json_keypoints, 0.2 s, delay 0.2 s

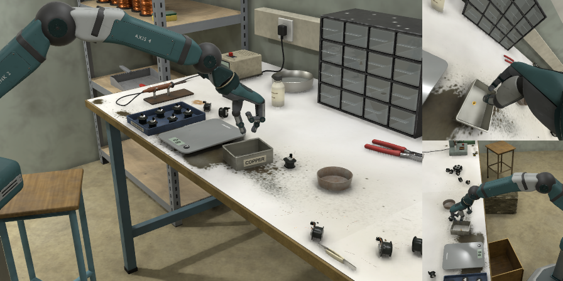R 384 -632 91, -1 2 -100, 44 -90 -2, 5, tips 15 32 124, 16 61 125, 6 44 74. Camera -961 -830 656, 89 20 -40, 20 -98 -5
{"arm": {"points": [384.6, -634.4, 210.9, 378.3, -621.0, 91.1, 389.3, -643.9, 90.7], "thumb": [15.4, 32.1, 124.3], "index": [15.6, 61.2, 125.4], "middle": [6.3, 43.8, 74.2]}}

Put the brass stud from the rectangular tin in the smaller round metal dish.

{"arm": {"points": [378.3, -631.2, 179.0, 371.9, -617.6, 59.2, 382.9, -640.9, 58.8], "thumb": [15.5, 31.9, 124.4], "index": [15.5, 61.7, 125.5], "middle": [6.3, 43.7, 73.6]}}
